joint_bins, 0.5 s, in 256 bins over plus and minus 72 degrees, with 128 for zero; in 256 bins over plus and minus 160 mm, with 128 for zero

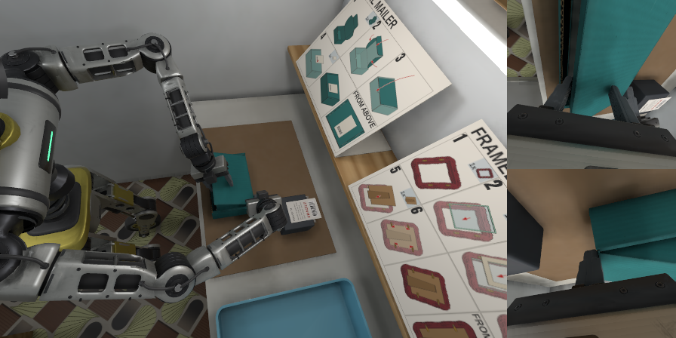R joints 57 17 -53 46 86 -73 -74, 577 -86 74, 2 59 -80, -100 4 1, 0. L joints 88 16 -111 97 65 -54 -5, 458 -25 110, 30 -24 -92, 94 -9 33, 61. Torso joints 451. Base. Camera 409 -361 865, 21 43 -88, 96 -26 10

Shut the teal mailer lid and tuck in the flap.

128 128 128 128 128 128 128 0 128 128 128 128 127 128 128 158 128 128 128 128
